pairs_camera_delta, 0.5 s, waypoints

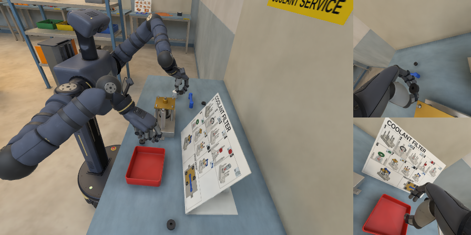R -110 71 629, -6 78 62, 98 17 -12, 40, tips 15 19 124, 24 75 125, 6 74 125, -10 40 66, -21 39 60. L 23 -144 942, -7 78 62, -76 36 -54, 21, tips 15 -29 124, 24 -65 126, 5 -66 124, -10 -43 56, -22 -42 51. Base. Camera 1497, 6 -78 -62

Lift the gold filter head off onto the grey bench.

R: position x=+12 y=-49 z=+56 grip=+1 thumb thumb_x=+0 thumb_y=+1 thumb_z=+0 index index_x=+0 index_y=+0 index_z=+0 middle middle_x=+0 middle_y=+0 middle_z=+0 little little_x=+0 little_y=+0 little_z=+0 | L: position x=+9 y=+12 z=+51 rotation rx=-1.7 ry=+16.9 rz=+13.1 grip=-14 thumb thumb_x=+3 thumb_y=-14 thumb_z=-4 index index_x=-2 index_y=+12 index_z=-4 middle middle_x=+1 middle_y=+3 middle_z=-1 ring ring_x=+0 ring_y=+0 ring_z=+0 little little_x=+0 little_y=+0 little_z=+0 | base forward=+0 left=+0 turn_left=+0.0
